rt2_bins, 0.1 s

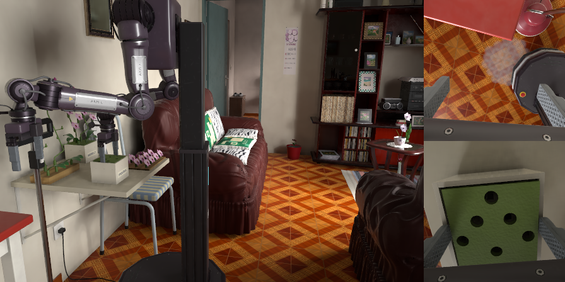R 295 -109 111, 0 0 -100, -18 -98 0, 110. L 342 440 253, 0 0 -100, 0 -100 0, 110. Base. Camera -241 1373 542, 4 -97 -23, -100 -4 0

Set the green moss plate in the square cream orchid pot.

0 129 128 134 128 128 128 0 128 128 128 128 128 128 0 128 128 128
